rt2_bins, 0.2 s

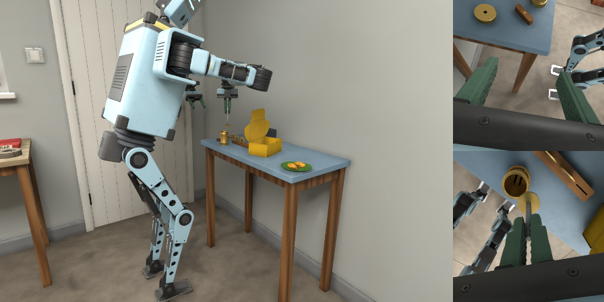R 400 -28 943, -1 0 -100, 80 -60 -1, 7. L 411 325 935, 0 -77 -64, -100 -1 1, 70. Base. Camera -424 -1254 1140, 53 80 -28, 83 -55 0

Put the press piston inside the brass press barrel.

0 127 152 127 127 128 175 255 128 128 128 128 128 128 93 128 128 128
